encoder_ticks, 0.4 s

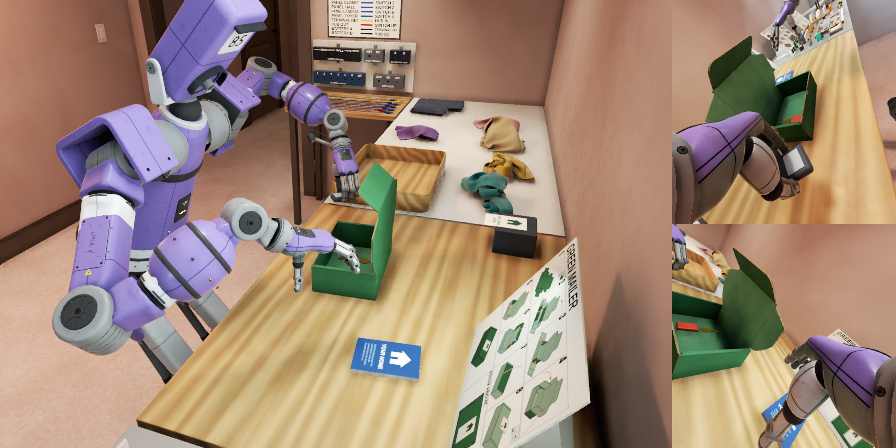R joints 55 52 -27 133 55 -65 15, 463 -122 164, 20 17 -97, 74 62 26, 96, tips 15 -13 123, 21 106 124, 4 106 125, -12 106 122. L joints 81 109 -77 119 129 -40 -66, 334 376 112, 3 -3 -100, -61 79 -4, 38, tips 16 -18 124, 21 -71 125, 4 -71 125, -13 -72 121. Torso joints 412. Base. Camera 758 -878 701, -30 84 -46, 94 33 -1
2672,2644,1745,3561,2668,1303,2223,96,15,-13,123,21,106,124,4,106,125,-12,106,122,2974,3283,1166,3398,3512,1588,1301,38,16,-18,124,21,-71,125,4,-71,125,-13,-72,121,412,0,0,2048

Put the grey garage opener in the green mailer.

2672,2644,1745,3561,2669,1303,2223,96,15,-13,123,21,106,124,4,106,125,-12,107,122,2869,3148,1347,3546,3075,1635,1913,24,16,-47,116,20,-53,121,4,-63,122,-12,-69,121,412,0,0,2048
